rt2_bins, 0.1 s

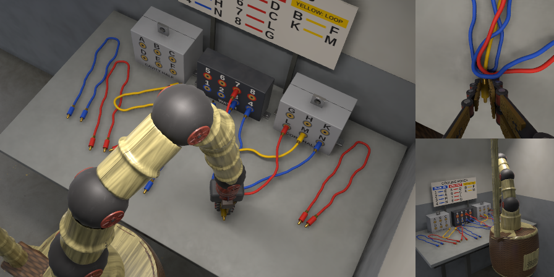R 422 -168 32, 7 5 -100, 54 -84 0, 15. Base. Camera -112 -385 1450, 44 23 -87, 50 -86 2

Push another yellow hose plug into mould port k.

0 128 137 131 123 133 157 255 128 128 128
